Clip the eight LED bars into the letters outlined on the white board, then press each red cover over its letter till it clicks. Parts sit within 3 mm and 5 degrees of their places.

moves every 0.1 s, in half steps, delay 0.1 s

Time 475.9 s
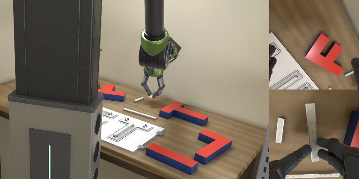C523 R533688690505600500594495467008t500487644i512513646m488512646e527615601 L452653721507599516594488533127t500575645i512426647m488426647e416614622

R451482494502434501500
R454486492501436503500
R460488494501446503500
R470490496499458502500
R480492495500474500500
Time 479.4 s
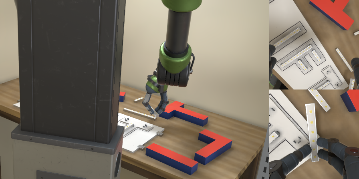C523 R534685636503600506589495545008t500487645i512513646m488512646e540612555 L469654669507599515594488533127t500575645i512426647m488426647e433614570

R454512486502438501500
R453516488502438501500
R457522489501442503500
R465532492501452503500
R475536491501466503500
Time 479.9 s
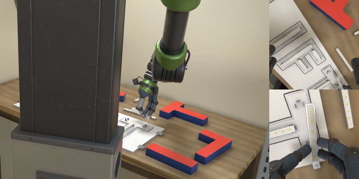C523 R525688634499600508562494578008t500487645i512513646m488512646e536610559 L469653668507599516594488533127t500575645i512426647m488426647e433614569

R487528494502480501500
hold
hold
R499500497
hold
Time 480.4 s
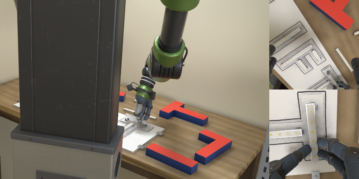C523 R522693633497600508550494587008t500487645i512513646m488512646e534609561 L469653668507599516594488533127t500575645i512426647m488426647e433614569

hold
hold
R499504502498504499500
R499512504497506501500t500514494m500486494
R499516504
R499516502
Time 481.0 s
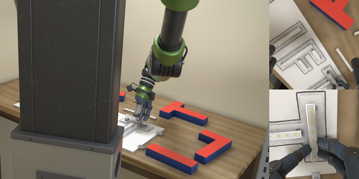C523 R522695634497600507551495586008t500487645i512513646m488512646e534608563 L469653668507599516594488533127t500575645i512426647m488426647e433614569

R503512499
R503508497
R501506496498500495500
R499506497495500490500
R499504497495500490500
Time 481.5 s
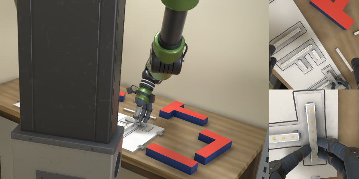C523 R522697634498600506552495585008t500487645i512513646m488512646e534606565 L469653668507599516594488533127t500575645i512426647m488426647e433614569

R499502497496500492500
R501500496
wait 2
R501498496t500511496i500490496m500490496
R501496496t500504499i500497499m500496499
Rt500499500i500501500m500501500
R501492496t500498500i500502500m500502500
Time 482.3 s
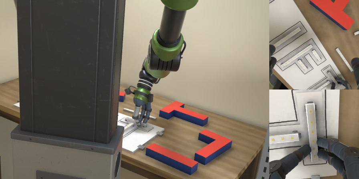C523 R522697634503600504551495586009t500486645i512513646m488512646e533605568 L469653668507599516594488533127t500575645i512426647m488426647e433614569

R501484496t500497500i500503500m500503500
R501476496t500497500i500504500m500504500
R501478498
Rt500498500i500503500m500503500
Rt500498500m500502500
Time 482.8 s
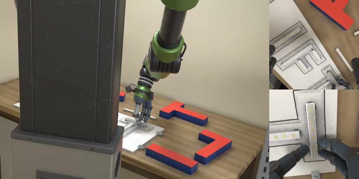C523 R522695634503600504551495586017t500482645i512517646m488517647e533606566 L469653668507599516594488533127t500575645i512426647m488426647e433614569

Rt500498500
Rm500501500
hold
R499496497t500504500i500496500m500496500
R493494502m500495500
R485492507500502500500t500504500i500495500m500495500
R479492512t500504500i500495500m500495500
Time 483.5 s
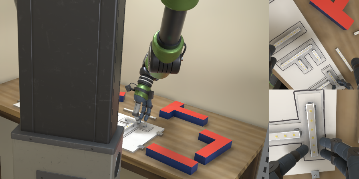C523 R522694634503600504552495586017t500483645i512516646m488516647e533606566 L469653668507599516594488533127t500575645i512426647m488426647e433614569

R477496511t500504500i500495500m500495500
R478500509t500504500i500496500
R482504509502502501500t500502499i500498499m500498499
R488508504t500508497i500494498m500494498
R493510502t500502499i500498499m500498499
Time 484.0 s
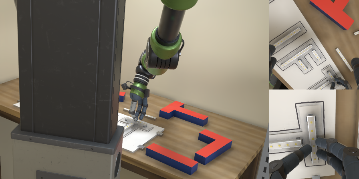C523 R517694637503600504552495585005t500488645i512511646m488510647e531603569 L469653669507599516594488533127t500575645i512426647m488426647e433614569

R497516501t500507497i500494498m500494498
R498522499t500510495i500491496m500491496
R499524496t500512494i500490496m500489495
R499528496
hold
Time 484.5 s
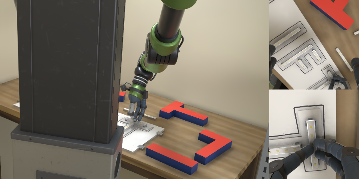C523 R517696637503600505553495585000t500491643i512507645m488507645e531601573 L469653668507599516594488533127t500575645i512426647m488426647e433614569

hold
Rm500490496
R500526494
hold
hold
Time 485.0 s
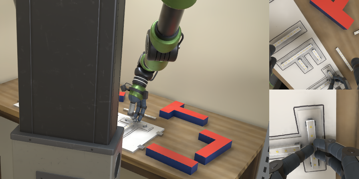C523 R517696638503600505553495585000t500491643i512507645m488507645e530599575 L469653668507598516594488533127t500575645i512426647m488426647e433613570

R499508496 L501494496504502501500t500496500i500504500m500504500
R502488494t500505498i500498499m500497499 L502490488507506505500t500488500i500512500m500512500
R508466488500510500500t500492501i500510501m500510501 L505482479513510506500t500488500i500512500m500512500
R521444477500522500500t500482503i500519502m500519502 L507474467518514510500t500489500i500511500m500511500
R547432451500552500500t500480503i500519502m500520502 L509464450523518512500t500489500i500511500m500511500
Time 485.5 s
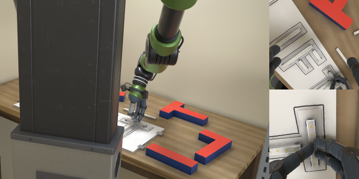C523 R517695638503600504554495584000t500491643i512508645m488508645e531602571 L469652667506598519595489530113t500566646i512436647m488436647e433615568

R571438423500578500500t500486502m500513501 L510458440527522514500t500489500i500511500m500511500
R588454406500600500500 L511456438530524512500t500489500i500511500m500511500
R596470402500610500500 L514456441532524511500t500489500i500511500m500511500
R598486401500614500500 L513458445532524511500t500494500i500504500m500504500
R599494403500614500500 L510458446533524509500t500490500i500508500m500508500
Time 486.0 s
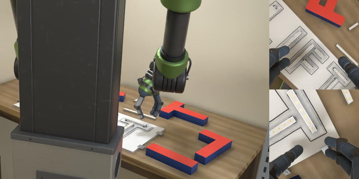C523 R530685625505600503588495547037t500472646i512527647m488526647e537616546 L471644657502593536599492514082t500550646i512451647m488451647e432619555

R597496403500614500500 L509458444533524509500t500498500i500503500m500503500
R597496403500614500500 L508458441533524507500t500496500i500504500m500504500
R596498402500614500500 L510456440534522505500t500488498i500509499m500509499
R596498402500614500500 L510458442533522503500t500473494i500520497m500520497
R597498403498614499500 L508462448531520502500t500501500i500501500m500501500
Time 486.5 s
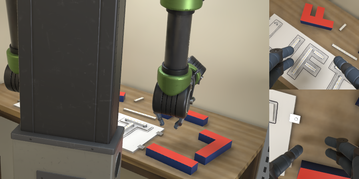C523 R550684606505600498595495470038t500472646i512527647m488527647e537622519 L473636647504583556600497497066t500541646i512458647m488458647e429622539

R597498403499614497500 L507468456527518501500
R597500404499614497500 L504476465521514501500i500490501m500490501
R597500404501614498500 L502482475515510501500
R599500405501614498500
R599500403499614497500 L501494492
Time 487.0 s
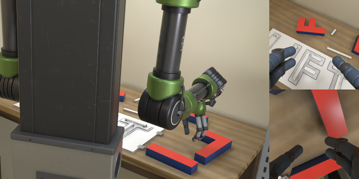C523 R569684587501600495546495411038t500472646i512527647m488527647e528621502 L475629639511572569599500485065t500541646i512460647m488460647e425622528

R597500403499614497500 Li500499500m500499500
R594500406499610497500
R581500420499594497500
R564498438499572497500
R541498461499546497500
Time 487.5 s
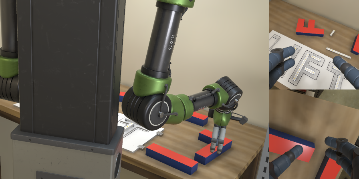C523 R588684568497600495471495404038t500472646i512527647m488527647e518620499 L475629638511571570599500484066t500542646i512459646m488459646e425622527

R521500477
hold
hold
hold
hold
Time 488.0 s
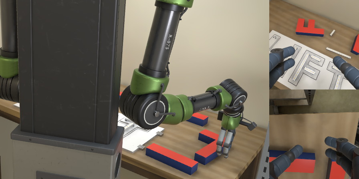C523 R593684563497600495453495412038t500472646i512527647m488527647e517619500 L475629638511571570599500484066t500542646i512459646m488459646e425622527

hold
hold
L499498497
R498500499
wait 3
B501501500
B504503500
B509508500
B514515500
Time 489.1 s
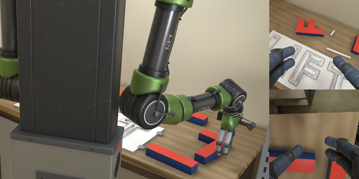C523 R593684564497600495453495412038t500472646i512527647m488527647e517619500 L475629639511571570599500484066t500542646i512459646m488459646e425622528

L494502504 B520521501
B526526501
B531531501
B535536500
B539540501
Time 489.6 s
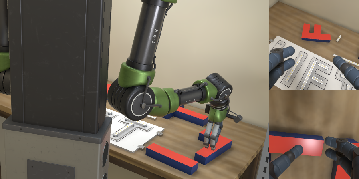C523 R582684578497600495453495412038t500472646i512527647m488527647e507619514 L464628652511571570599500484066t500542646i512459646m488459646e415622541

B543543501
B545546501
B547548501
B548549501
B549549501
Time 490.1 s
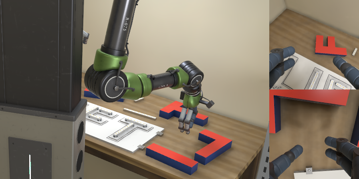C523 R562684606497600495453494412038t500472646i512527647m488527647e487619541 L444629680511571570599500484066t500542646i512459646m488459646e394622568

B549549501
B548549501
B546547501
B544544501
B541541501
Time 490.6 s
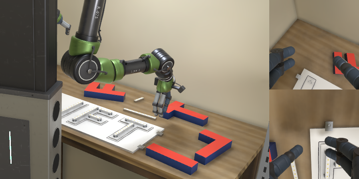C523 R540684637497600495454494412038t500472646i512527647m488527647e464619572 L421629710511571570599500485066t500542646i512459646m488459646e372622598

B537537500
B533533500
B528528501
B523523501
B517518500
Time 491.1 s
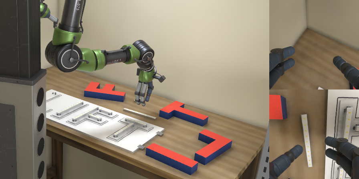C523 R523684660497600495454494412038t500472646i512527647m488527647e448619594 L404629733511571570599500485066t500542646i512459646m488459646e356622620

B511512500
B505505500
hold
hold
hold
